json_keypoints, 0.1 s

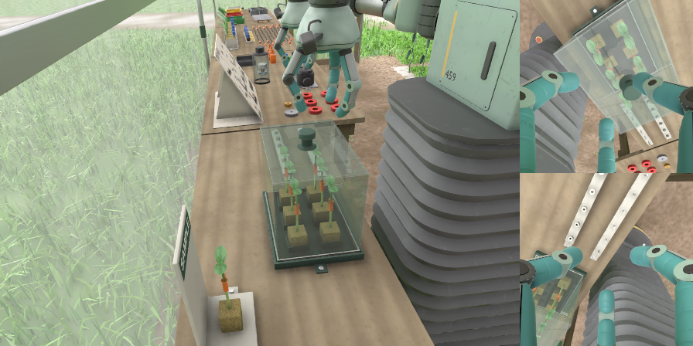R 354 -347 289, 0 0 -100, -100 -1 0, 54, tips 0 -35 147, 30 17 147, -30 18 146. L 384 57 324, 1 -1 -100, 100 -1 1, 60, tips 0 38 147, 33 -19 147, -33 -19 147. Base. Camera 520 596 539, -3 -84 -54, -99 8 -7
{"right": {"points": [353.9, -347.3, 408.6, 391.0, -346.5, 288.7, 317.2, -347.6, 288.5], "thumb": [0.0, -34.9, 146.6], "index": [30.4, 17.4, 146.8], "middle": [-29.9, 17.6, 146.5]}, "left": {"points": [382.3, 58.3, 443.9, 423.7, 56.6, 324.4, 343.9, 57.2, 323.4], "thumb": [0.0, 37.8, 146.9], "index": [33.1, -19.1, 146.6], "middle": [-32.8, -18.8, 147.1]}, "base": [0.0, 0.0, 0.000]}

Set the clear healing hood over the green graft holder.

{"done": true}
